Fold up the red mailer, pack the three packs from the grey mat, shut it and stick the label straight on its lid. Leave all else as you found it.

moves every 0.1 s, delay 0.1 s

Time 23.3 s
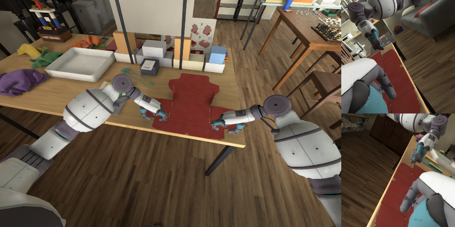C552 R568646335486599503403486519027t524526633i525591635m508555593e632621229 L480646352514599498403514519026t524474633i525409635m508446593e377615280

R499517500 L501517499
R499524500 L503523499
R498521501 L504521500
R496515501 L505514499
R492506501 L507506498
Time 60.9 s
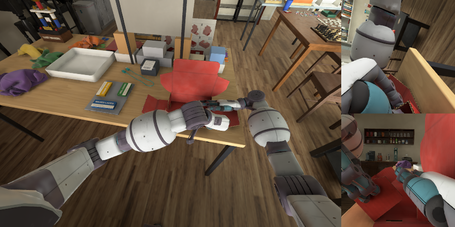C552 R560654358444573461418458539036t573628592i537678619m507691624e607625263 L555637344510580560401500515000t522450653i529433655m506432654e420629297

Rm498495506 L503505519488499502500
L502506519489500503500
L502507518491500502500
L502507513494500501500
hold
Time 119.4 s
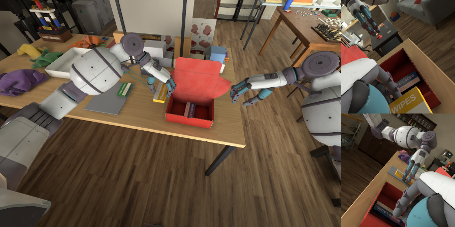C552 R580607351473596505406473520034t521531653i530585655m506585654e637608247 L492617374500600505402499519053t520480653i530407654m505407655e387595311

L558509482
L553514488
L547519493
L542520496
L526514498t501486498
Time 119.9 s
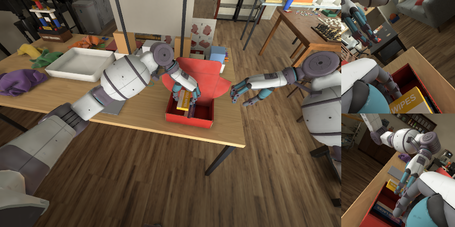C552 R580607351473596505406473520034t521531653i530585655m506585654e637608247 L521622366501600505402500521053t520480653i530407654m505407655e406602317

hold
hold
L498500500
hold
L501507503500501500500
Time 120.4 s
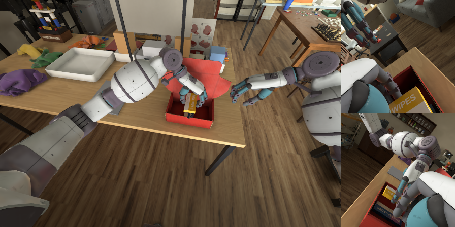C552 R580607351473596506406473520034t521531653i530585655m506585654e637608247 L528625366501600505402500521053t520480653i530407654m505407655e411604317

L502518508500502500500
L502531509500502500500
L501539505
L500539501
L500531499
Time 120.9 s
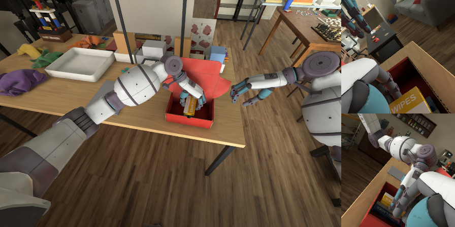C552 R580607351473596506406473520034t521531653i530585655m506585654e637608247 L528636368501600505403500523053t520480653i530407654m505407655e412607316

L500519500t501493499i500504499m500503499
Lt499500500i500501500m500501500
Lt500501500i500499500m500499500
hold
Li500499500m500499500
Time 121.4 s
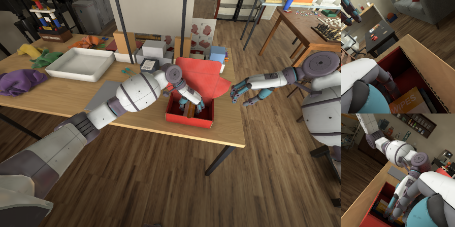C552 R580607351473596506406473520034t521531653i530585655m506585654e637608247 L528645368501600505403500523055t520482653i530406654m505406655e413610313

Lt500501500i500499500m500498500
Lt500504500i500495500m500494500
Lt501508500i500490500m500491500
Lt501505500i500492500m500493500
Lt501502500i500497500m500497500
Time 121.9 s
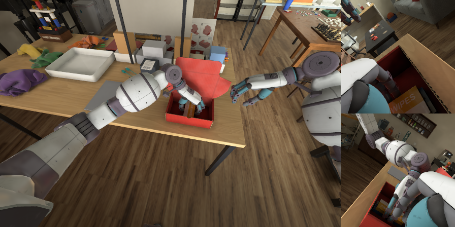C552 R580607351473596506406473520034t521531653i530585655m506585654e637608247 L528645368501600505403500523066t521486653i530400654m505400655e413610313

Lt500499500
hold
L500488499
L499466497e496486510
L496446496
L490440496
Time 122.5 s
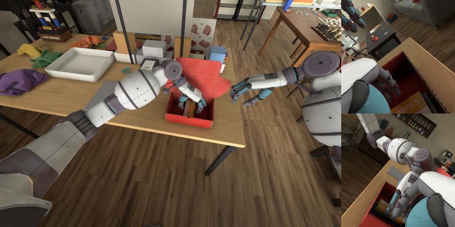C552 R580607351473596506406473520034t521531653i530585655m506585654e637608247 L528637368501600506403500523070t521487653i530397654m505397655e412608314

L475450499
L453466505
L435481509
L427490511
L426494514
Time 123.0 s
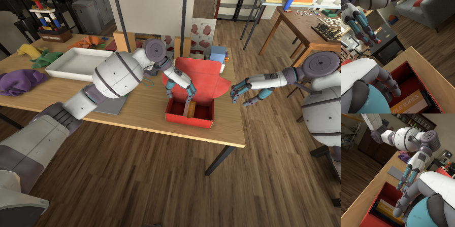C552 R580607351473596506406472520034t521531653i530585655m506585654e637608247 L508617369502600506403500523070t521487653i530397654m505397655e399599315

L428497519
L431498526499499501500
L433501533499498501500
L435502539i500499500
L438503542499498501500e486484499
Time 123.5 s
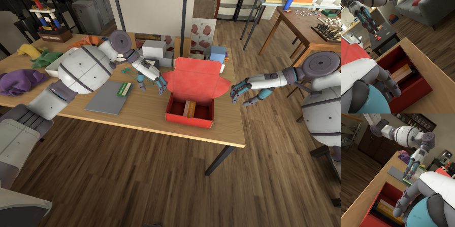C552 R580607351473596506406472520034t521531653i530585655m506585654e637608247 L473616381502600505402501521070t521487653i530397654m505397655e379592307

L439503543500498501500e490484502
L439503543500498501500e494485505
L439503543500498501500t500501500m500499500e499486507
L440503543500498501500e503486511
L443508541501498501500e506487512
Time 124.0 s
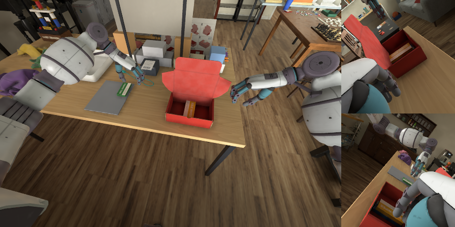C552 R580607351473596506406473520034t521531653i530585655m506585654e637608247 L443617401502600504402501518071t521488653i530396654m505396655e375585308

L447516538501498501500e509490513
L460527529e511496511
L478541516e510506505
L493541505
L499525501
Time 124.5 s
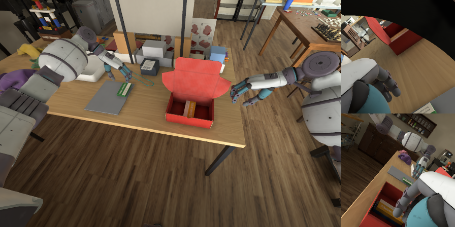C552 R580607351473596506406473520034t521531653i530585655m506585654e637608247 L423630415502600505401501516072t521488653i530396654m505396655e379582313

hold
hold
hold
L500509499
L500518498
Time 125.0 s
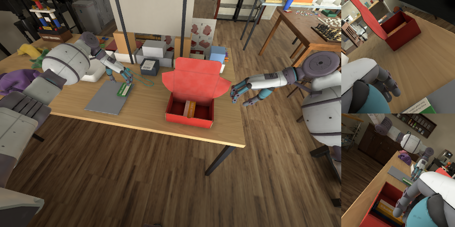C552 R580607351473596506406473520034t521531653i530585655m506585654e637608247 L423633416501600506401500516072t521488653i530396654m505396655e380584313

L500524497
L500522498500499500500
L500519499
L500516500
L500515500
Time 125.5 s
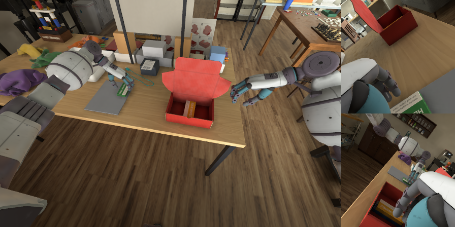C552 R580607351473596506406473520034t521531653i530585655m506585654e637608247 L423643415501600505401500515072t521488653i530396654m505396655e381588311

L500513500
L500509500
L500503500
hold
Lt500498500i500502500m500502500
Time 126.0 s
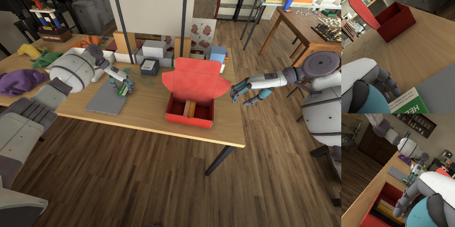C552 R580607351473596506406473520034t521531653i530585655m506585654e637608248 L423648415501600505401500515072t521489653i530396654m505396655e382589312

Lt500495500i500506500m500505500
Lt500491500i500509500m500509500
Lt500488500i500510500m500510500
Lt501489500i500505500m501500500
Lt501500500i500501500m501500500
